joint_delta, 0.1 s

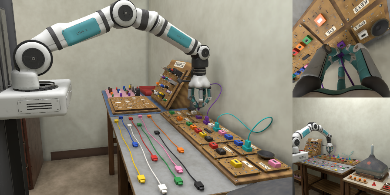R joints -10 57 59 -1 62 11, 756 123 86, 3 -1 -100, 100 -1 3, 8, tips 0 -11 144, 14 -2 141, 7 10 140, -7 10 141, -15 -1 141. Torso joints 622. Base. Camera 237 -888 373, 24 95 -22, 97 -24 0

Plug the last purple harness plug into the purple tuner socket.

R500506497498493500492t500515490i481501488m492486488r507486488l521500487 B500500500
